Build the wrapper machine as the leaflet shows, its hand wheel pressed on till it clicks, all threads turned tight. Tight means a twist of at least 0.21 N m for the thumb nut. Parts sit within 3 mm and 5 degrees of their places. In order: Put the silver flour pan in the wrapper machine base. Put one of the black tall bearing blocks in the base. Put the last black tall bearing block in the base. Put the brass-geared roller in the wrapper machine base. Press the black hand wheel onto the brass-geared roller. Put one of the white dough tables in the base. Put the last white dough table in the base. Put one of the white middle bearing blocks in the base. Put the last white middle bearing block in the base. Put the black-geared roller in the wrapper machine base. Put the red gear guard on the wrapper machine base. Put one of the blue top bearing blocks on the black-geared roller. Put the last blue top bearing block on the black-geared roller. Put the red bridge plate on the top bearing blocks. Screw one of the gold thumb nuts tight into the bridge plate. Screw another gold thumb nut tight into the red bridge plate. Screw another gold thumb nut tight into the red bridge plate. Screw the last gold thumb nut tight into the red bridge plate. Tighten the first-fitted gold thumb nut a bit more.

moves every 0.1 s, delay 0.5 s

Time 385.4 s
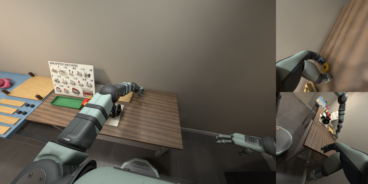C549 R606623272500600500419500559079t513493604i520585606m505585605r491534555e621580199 L507666389500600500446500416041t513487605i520434605m505434605r492466555e468577315

Lt500495500i500505500m500504500
Lt500495500i500505500
Lt500495500i500505500m500505500
Lt500496500i500505500m500504500
Lt500496500i500505500m500504500
Lt500496500i500505500m500504500
Lt500495500i500505500m500504500
Lt500500499i499500500m500504500
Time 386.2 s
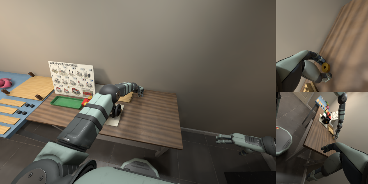C549 R606623272500600500419500559079t513493604i520585606m505585605r491534555e621580199 L507666389500600500446500416034t513484605i520438605m505437605r492466555e468578316

Lm500504501
Lt500498499i500502499m501500500
Lt501490499i500506499m500502499
Lt501484496i500508498m500504497r500500497
Lt501484496i499508498m499506497
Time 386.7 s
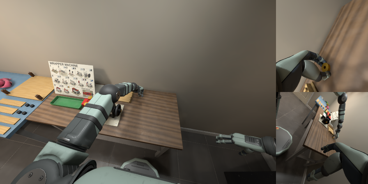C549 R606623272500600500419500559079t513493604i520585606m505585605r491534555e621580199 L507666389500600500446500416024t513479605i520443606m505442605r492466555e468577316

Li499509498
L499498499r500500498
L498496498r500500498
L495491496m500505499r500500498
L491485493500499500500
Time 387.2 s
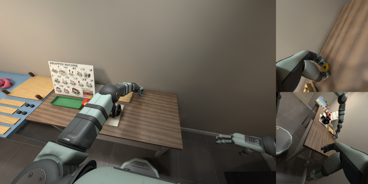C549 R606623272500600500419500559079t513493604i520585606m505585605r491534555e621580199 L507666389500600500446500416021t513478604i520444605m505445605r492466554e468577316

L482478486r500499498
L474473478500498500500
L467469472500498500500
L464469469499498500500t503485496i498509497m500506498r500499498
L462469468499498500500t503483495i498510497m500507497
